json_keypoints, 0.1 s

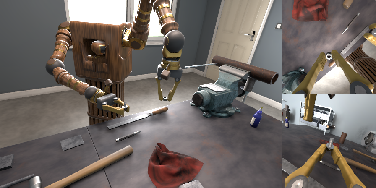R 485 324 100, 40 92 2, 92 -40 2, 15. L 430 478 164, 3 -1 -100, 21 -98 2, 16. Camera 1008 523 457, -87 -22 -45, -27 96 6
{"right": {"points": [437.0, 214.3, 96.9, 468.6, 331.4, 99.4, 500.5, 317.6, 100.2]}, "left": {"points": [425.6, 478.8, 284.3, 433.4, 460.2, 164.7, 425.8, 495.4, 164.1]}}

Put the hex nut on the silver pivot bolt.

{"right": {"points": [437.4, 214.2, 96.3, 475.9, 328.3, 98.8, 494.3, 320.3, 99.3]}, "left": {"points": [444.9, 419.7, 300.1, 455.1, 401.8, 180.9, 448.8, 431.4, 179.8]}}
